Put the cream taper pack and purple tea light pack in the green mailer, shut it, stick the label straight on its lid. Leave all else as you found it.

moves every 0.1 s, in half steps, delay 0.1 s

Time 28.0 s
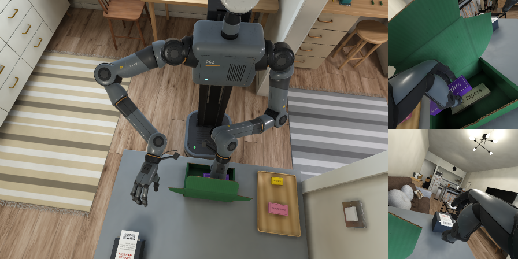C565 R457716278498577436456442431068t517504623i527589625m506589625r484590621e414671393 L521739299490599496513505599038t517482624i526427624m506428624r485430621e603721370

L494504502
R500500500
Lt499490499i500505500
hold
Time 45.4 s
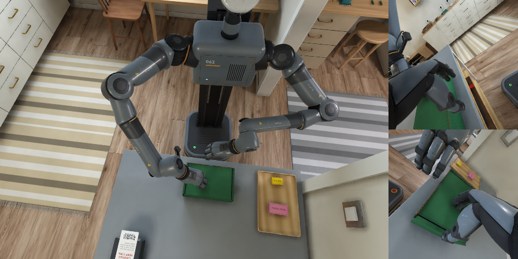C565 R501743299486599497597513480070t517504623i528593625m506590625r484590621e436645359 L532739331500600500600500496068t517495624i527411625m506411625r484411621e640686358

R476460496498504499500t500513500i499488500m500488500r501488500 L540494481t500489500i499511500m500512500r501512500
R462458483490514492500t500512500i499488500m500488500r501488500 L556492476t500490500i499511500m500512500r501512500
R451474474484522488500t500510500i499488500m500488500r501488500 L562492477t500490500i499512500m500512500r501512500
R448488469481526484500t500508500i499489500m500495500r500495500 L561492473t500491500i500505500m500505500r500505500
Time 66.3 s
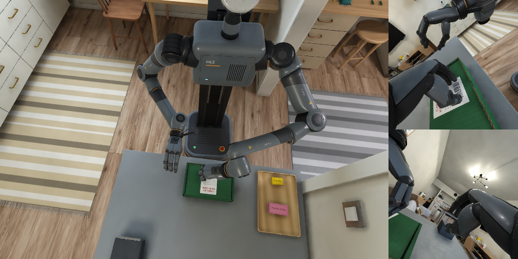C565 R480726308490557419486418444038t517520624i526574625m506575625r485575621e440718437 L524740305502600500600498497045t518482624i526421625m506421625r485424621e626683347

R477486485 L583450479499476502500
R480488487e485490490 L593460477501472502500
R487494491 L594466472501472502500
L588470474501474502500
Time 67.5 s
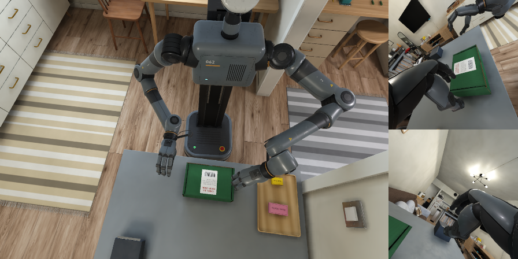C565 R474724305489557419486418444046t517515624i526578625m506578625r485578621e438716435 L557725296499600500595500530060t517491624i527415625m506415625r484415621e647672361

R501500502
R501498502
R501498502
hold
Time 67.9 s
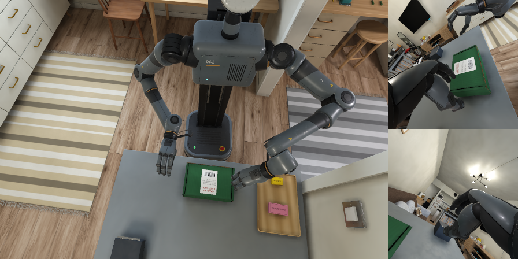C565 R475723306489557419486418444046t517515624i526578625m506578625r485578621e438716435 L557725296500600500595500530060t517491624i527415625m506415625r484415621e647672361

hold
hold
hold
hold
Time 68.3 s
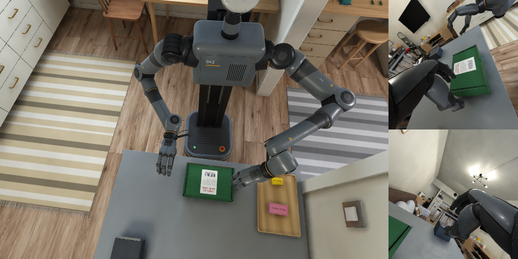C565 R475723306489557419486418444046t517515624i526578625m506578625r485578621e438716435 L557725296500600500595500530060t517491624i527415625m506415625r484415621e647672361

hold
hold
hold
hold
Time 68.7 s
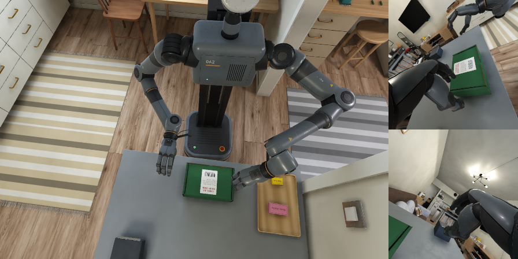C565 R475723306489557419486418444046t517515624i526578625m506578625r485578621e438716435 L557725296500600500595500530060t517491624i527415625m506415625r484415621e647672361

done
